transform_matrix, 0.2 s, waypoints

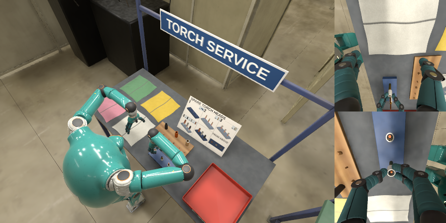R 331 -129 937, 0 0 -100, -100 1 0, 11, tips 0 -14 145, 12 12 146, -12 16 147. L 341 94 988, -1 -1 -100, 100 -10 -1, 126, tips 0 75 145, 12 -74 147, -12 -74 147. Base. Camera 6 -566 2166, 41 41 -82, 70 -71 0
right matrix: -0.010 -1.000 0.004 0.331 -1.000 0.010 0.001 -0.129 -0.001 -0.004 -1.000 0.937; gripper: 0.011; thumb: 0.000 -0.014 0.145; index: 0.012 0.012 0.146; middle: -0.012 0.016 0.147
left matrix: 0.097 0.995 -0.014 0.341 0.995 -0.098 -0.007 0.094 -0.009 -0.014 -1.000 0.988; gripper: 0.126; thumb: 0.000 0.075 0.145; index: 0.012 -0.074 0.147; middle: -0.012 -0.074 0.147
base: 0.000 0.000 0.000

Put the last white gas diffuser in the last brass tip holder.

right matrix: -0.010 -1.000 0.008 0.331 -1.000 0.010 0.001 -0.130 -0.001 -0.008 -1.000 0.923; gripper: 0.000; thumb: 0.000 -0.008 0.143; index: 0.012 0.009 0.145; middle: -0.012 0.009 0.144
left matrix: 0.097 0.995 -0.014 0.341 0.995 -0.097 -0.012 0.095 -0.014 -0.012 -1.000 0.988
base: -0.001 0.000 0.000
